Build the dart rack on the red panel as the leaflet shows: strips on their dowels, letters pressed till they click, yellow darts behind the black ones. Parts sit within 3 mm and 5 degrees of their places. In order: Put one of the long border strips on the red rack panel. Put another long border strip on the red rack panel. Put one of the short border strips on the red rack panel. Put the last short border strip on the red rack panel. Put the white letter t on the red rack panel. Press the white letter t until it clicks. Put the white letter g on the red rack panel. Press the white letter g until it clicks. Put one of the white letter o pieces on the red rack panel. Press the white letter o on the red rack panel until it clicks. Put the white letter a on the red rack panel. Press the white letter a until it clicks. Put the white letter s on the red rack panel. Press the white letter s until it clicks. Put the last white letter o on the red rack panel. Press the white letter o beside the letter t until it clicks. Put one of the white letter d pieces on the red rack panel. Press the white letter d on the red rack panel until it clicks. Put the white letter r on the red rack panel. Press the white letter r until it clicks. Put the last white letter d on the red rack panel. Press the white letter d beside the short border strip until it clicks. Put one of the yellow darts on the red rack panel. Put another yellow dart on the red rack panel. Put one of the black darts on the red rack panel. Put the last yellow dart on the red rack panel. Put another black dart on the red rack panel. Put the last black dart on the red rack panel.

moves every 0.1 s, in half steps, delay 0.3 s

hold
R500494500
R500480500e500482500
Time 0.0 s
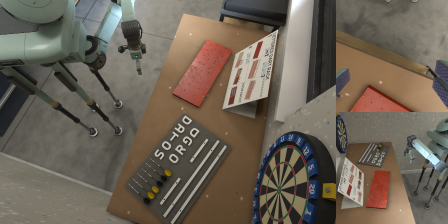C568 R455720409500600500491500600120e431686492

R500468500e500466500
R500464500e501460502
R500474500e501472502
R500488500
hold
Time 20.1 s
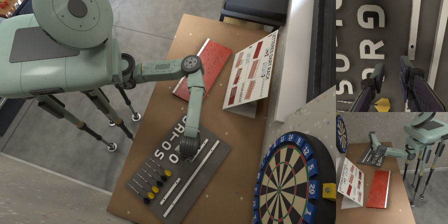C568 R514751288500600501580501440024e522691378

R499522405
R501528431
R502528453
R504518478
hold
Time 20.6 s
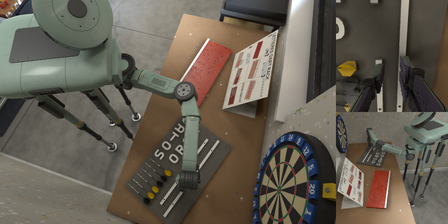C568 R512753258500600501579501438024e513696348

R503500501497502499500
R503500501
hold
hold
hold
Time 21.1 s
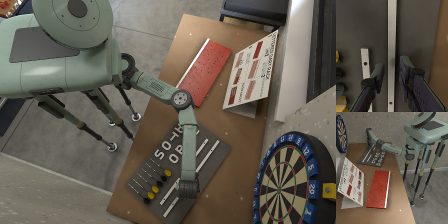C568 R512757252500600500579500438024e510699342

R503514505
R502528508
R502534508
R501528502
R500518500
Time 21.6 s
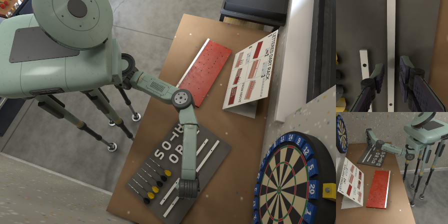C568 R513759252500600500578500438024e511699342

R500510500
hold
hold
R500500500500500500483
hold
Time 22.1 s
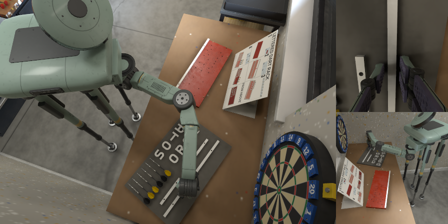C568 R513764253500600500578500438024e512702343

hold
hold
hold
hold
hold
hold
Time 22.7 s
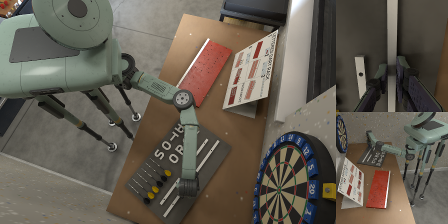C568 R513764253500600500578500438013e512702343

hold
hold
R500480500
R501456502
R504430512
R508420532
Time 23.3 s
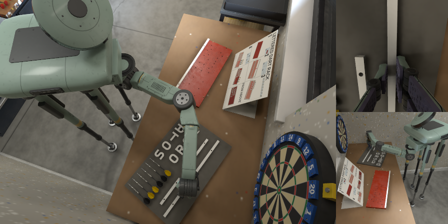C568 R513764253500600500578500438012e512702343

R521434568
R533456603503498501500e538474595
R537480623503496501500
R539494627501496502500
R539500631501496502500
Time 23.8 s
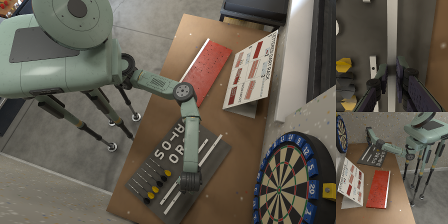C568 R515749260501600499578499438012e514693351

R537500628
R539502631503496501500
R539500627503496501500
R540500628503496501500e493508617
R538500629501496502500e484510618
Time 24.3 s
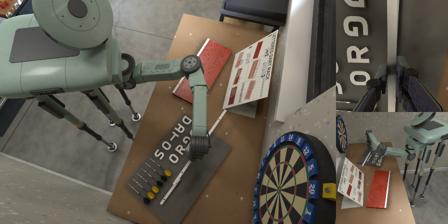C568 R525746293501600499580499440012e522690384

R537502628501496502500e475508614
R539502631503496501500e467506611
R538502629503496501500e463512604
R541502630503496501500
R539500627501496502500
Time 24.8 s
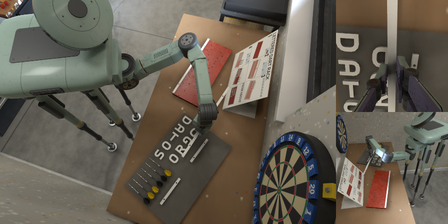C568 R535746327501600499582499443012e519690416

R539500627
R538500625502496499500
R539502627502496499500
R537506623e448522564
R537514623500496500500e454528554
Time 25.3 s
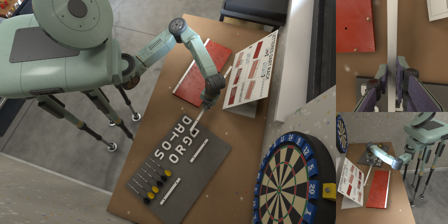C568 R545746358500600500584500446012e507694442

R530530606
R524544582502498499500
R519546556
R510538531
R503524514
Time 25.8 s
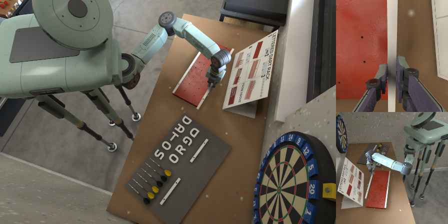C568 R555748391500600499586500448012e494700459

R501512506
R501504502
hold
hold
hold
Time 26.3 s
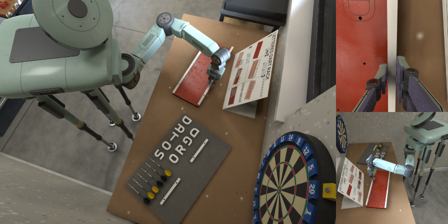C568 R558757402500600500586500449012e491704462

R500502500
R502506499
R499510498
R499512498
R500512500
R501512502
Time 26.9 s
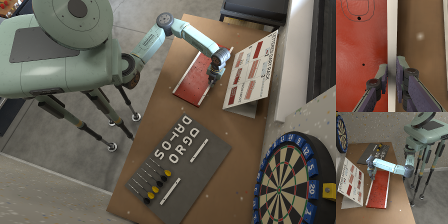C568 R558759402500600500586500449012e491705462

R500510500
R500510500
R502510499
R502508499500500500512
hold
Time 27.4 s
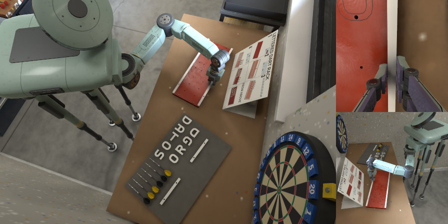C568 R558762402500600500586500449012e491706462

hold
hold
hold
hold
hold
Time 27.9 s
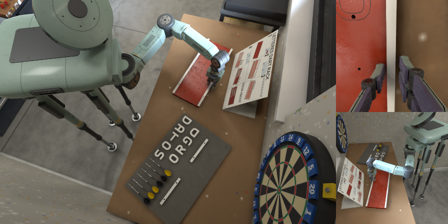C568 R558763401500600500586500449024e491707462

hold
R500480500
R497458495
R492446473
R487448443500502500500
R481464410
R474482385501504502500e552484449
